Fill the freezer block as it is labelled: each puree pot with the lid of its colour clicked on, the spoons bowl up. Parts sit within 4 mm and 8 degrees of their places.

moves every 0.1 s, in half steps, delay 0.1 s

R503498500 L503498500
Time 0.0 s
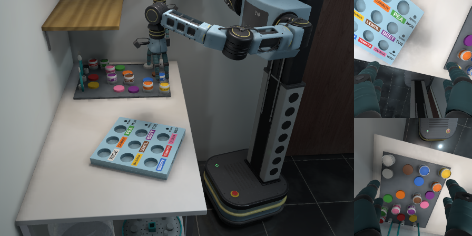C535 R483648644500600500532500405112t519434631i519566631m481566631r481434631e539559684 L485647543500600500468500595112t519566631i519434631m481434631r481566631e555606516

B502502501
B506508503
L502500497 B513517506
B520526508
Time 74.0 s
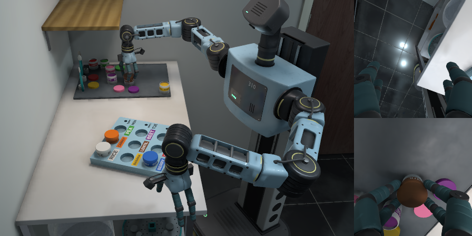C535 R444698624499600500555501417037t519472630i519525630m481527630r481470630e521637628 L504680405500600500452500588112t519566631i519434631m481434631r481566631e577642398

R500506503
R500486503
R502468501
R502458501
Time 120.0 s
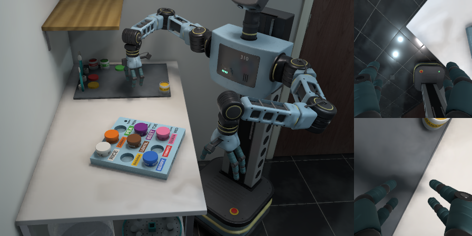C535 R453691600500600499547499412056t519464631i519536631m481536631r481464631e490638666 L541680446500600500426500567112t519566631i519434631m481434631r481566631e614643463

R450502629503514500500e555490530
R449502627502514501500e546498523
R449502627502516501500
R449502627502516501500
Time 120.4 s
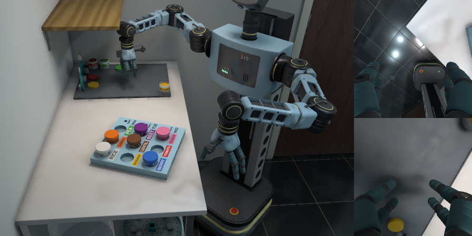C535 R444691622500600499540499408056t519464631i519536631m481536631r481464631e501635672 L541680446500600500426500567112t519566631i519434631m481434631r481566631e614643463

R449502627502514501500
R449500627502514501500
R449502627502514501500e502506501
R451502624502514501500
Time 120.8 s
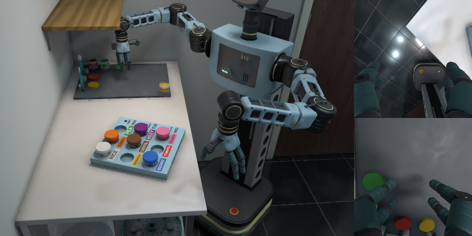C535 R435692644500600499532499405056t519464631i519536631m481536631r481464631e505634674 L541680446500600500426500567112t519566631i519434631m481434631r481566631e614643463

R454502614502512501500
R465500590504510501500
R476500563504508501500
R488500531
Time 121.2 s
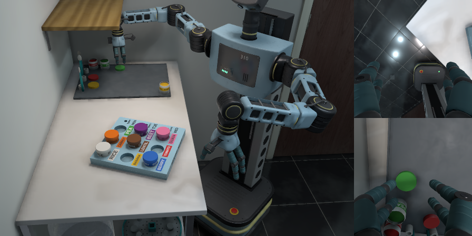C535 R427692662500600499525499403056t519464631i519536631m481536631r481464631e504635673 L541680446500600500426500567112t519566631i519434631m481434631r481566631e614643463

R496500512502502501500
R500498503
hold
hold
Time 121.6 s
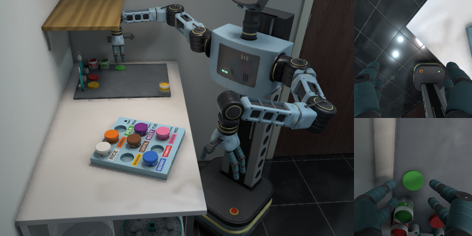C535 R426692665500600500524500403056t519464631i519536631m481536631r481464631e502635673 L541680446500600500426500567112t519566631i519434631m481434631r481566631e614643463

hold
hold
R504498498
hold
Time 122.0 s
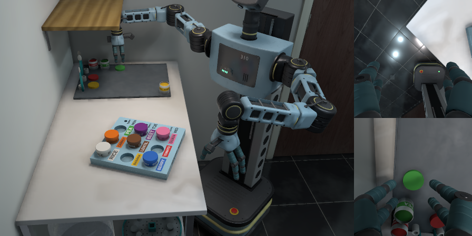C535 R426692665500600500524500403056t519464631i519536631m481536631r481464631e502635673 L541680446500600500426500567112t519566631i519434631m481434631r481566631e614643463

R504498498
hold
hold
R503506500
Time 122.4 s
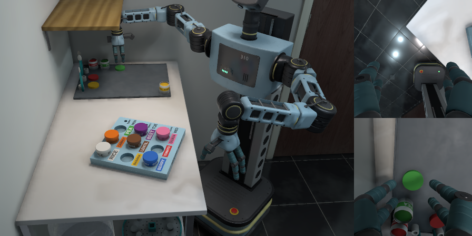C535 R426692664500600500524500403056t519464631i519536631m481536631r481464631e503635673 L541680446500600500426500567112t519566631i519434631m481434631r481566631e614643463

R503518500
R503540500
R503556500
R506560499
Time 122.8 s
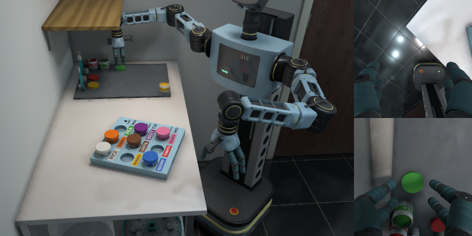C535 R426697664500600500524500403056t519464631i519536631m481536631r481464631e502635673 L541680446500600500426500567112t519566631i519434631m481434631r481566631e614643463

R504552501e496512499
R504538501e496510499
R503526500e496510499
R503514500
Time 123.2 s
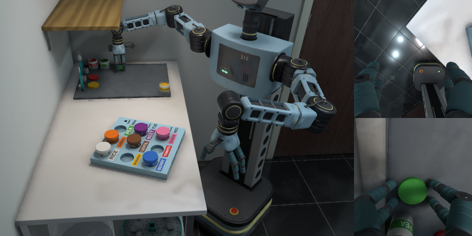C535 R426706664500600500524500403056t519464631i519536631m481536631r481464631e502637673 L541680446500600500426500567112t519566631i519434631m481434631r481566631e614643463

R503506500
hold
Rt500501500
Ri500500501m500500501
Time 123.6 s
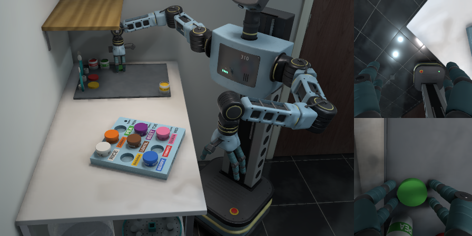C535 R427706664500600500524501403057t518463631i519536630m481536631r481464631e502637673 L542680446500600500426500567112t519566631i519434631m481434631r481566631e614643463

hold
Rt500512500i500488501m500488501r500512501
Ri500488500m500488500
Rt500512500i500488500m500488500r500511500
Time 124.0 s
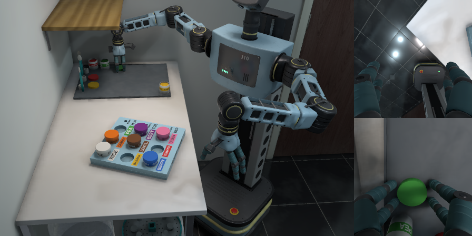C535 R427706664500600500524500403051t518467631i519534632m481533632r481469631e502638673 L542680446500600500426500567112t519566631i519434631m481434631r481566631e614643463

Rt500502499i500495499m500495499r500504499
Rt500504498i500490497m500491497r500510497
Rt500508498i500484496m500485496r500515496
Ri500484496m500484496
